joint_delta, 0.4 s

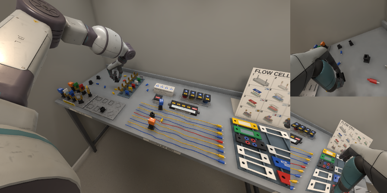R joints 77 54 -36 131 -128 100 -127, 630 -230 222, 0 0 -100, 100 0 0, 119, tips 21 -14 152, 30 130 154, 6 130 155. L joints -38 127 31 72 91 -86 138, 703 701 83, 1 1 -100, 59 -81 0, 8, tips 22 -38 153, 23 -77 155, 9 -54 80. Torso joints 454. Base. Head 36 40. Camera 199 50 560, 62 45 -64, 59 -81 0

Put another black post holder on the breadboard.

R500499499499499500500500 L685389428785318518464492t501492498i501508498m500498499 B500500500
